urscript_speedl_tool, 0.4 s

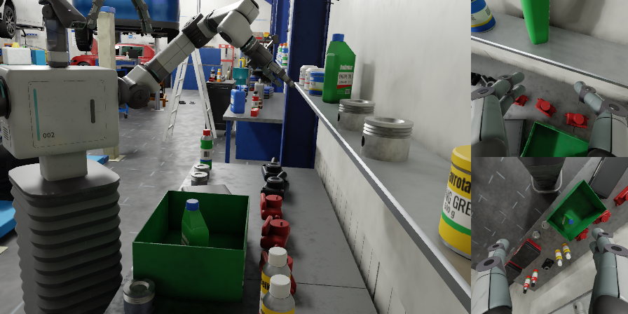R -292 -37 1054, 0 100 0, 76 0 66, 126, tips 0 -75 146, 12 74 147, -12 74 147. L 163 104 1282, 74 65 18, 23 0 -97, 78, tips 0 49 146, 12 -47 147, -12 -47 147. Camera 676, 1 27 96, 100 -5 0

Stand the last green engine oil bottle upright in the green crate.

speedl(in_tool([0.000, 0.001, 0.000, 0.00, 0.00, 0.00]), a=5) # right
rq_move(0) # right
set_thumb([0.000, 0.000, 0.000]) # right
set_index([0.000, 0.000, 0.000]) # right
set_middle([0.000, 0.000, 0.000]) # right
speedl(in_tool([0.223, -0.009, 0.046, 0.50, 0.24, -0.38]), a=5) # left
rq_move(95) # left
set_thumb([0.000, 0.000, 0.000]) # left
set_index([0.000, 0.000, 0.000]) # left
set_middle([0.000, 0.000, 0.000]) # left
